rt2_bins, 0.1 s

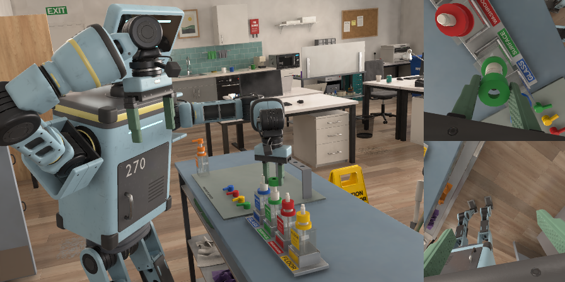R 361 -268 1335, 0 0 -100, 0 -100 0, 110. L 455 200 1050, -1 1 -100, -100 4 1, 37. Base. Camera 886 -922 1515, -49 84 -25, 87 48 -9

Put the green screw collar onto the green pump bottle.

0 128 128 128 128 128 128 0 128 128 124 128 128 128 255 128 128 128
